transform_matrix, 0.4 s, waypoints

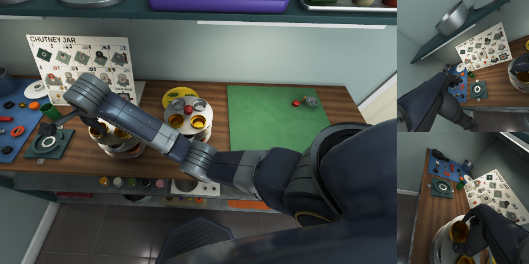R 521 154 181, 0 0 -100, 87 49 0, 34, tips 15 13 124, 15 78 125, 6 45 62, -10 42 56, -22 42 51. L 485 368 393, 0 0 -100, -100 0 0, 96, tips 15 12 123, 21 -106 124, 4 -106 125, -13 -107 122, -28 -104 102. Base. Head -22 57. Camera 99 -24 656, 50 -21 -84, -38 -92 0
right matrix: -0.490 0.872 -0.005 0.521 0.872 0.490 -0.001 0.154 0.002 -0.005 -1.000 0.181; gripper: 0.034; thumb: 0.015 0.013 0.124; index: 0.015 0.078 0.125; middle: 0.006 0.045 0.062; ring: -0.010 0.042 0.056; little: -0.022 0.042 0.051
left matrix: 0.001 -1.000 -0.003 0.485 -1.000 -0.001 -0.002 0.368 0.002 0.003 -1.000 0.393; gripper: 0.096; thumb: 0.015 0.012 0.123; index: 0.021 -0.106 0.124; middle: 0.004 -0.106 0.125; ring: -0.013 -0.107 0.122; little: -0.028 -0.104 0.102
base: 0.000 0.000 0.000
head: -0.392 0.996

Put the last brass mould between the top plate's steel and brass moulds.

right matrix: -0.490 0.872 -0.003 0.521 0.872 0.490 0.000 0.153 0.002 -0.003 -1.000 0.176; gripper: 0.035; thumb: 0.015 0.011 0.124; index: 0.015 0.080 0.125; little: -0.022 0.042 0.050
